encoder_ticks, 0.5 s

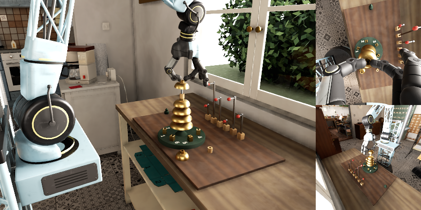R joints -10 9 -4 113 19 54 13, 609 127 285, 6 25 -97, 95 -31 -2, 9, tips 0 -18 158, 30 95 176, 0 14 161, -30 94 176. Torso joints 421. Base. Camera 41 -703 529, 45 83 -33, 88 -48 -2
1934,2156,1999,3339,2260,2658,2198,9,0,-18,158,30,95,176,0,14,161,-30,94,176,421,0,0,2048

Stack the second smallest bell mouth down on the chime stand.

1937,2179,2003,3364,2273,2612,2178,0,0,-9,153,30,95,176,0,0,152,-30,95,176,421,0,0,2048
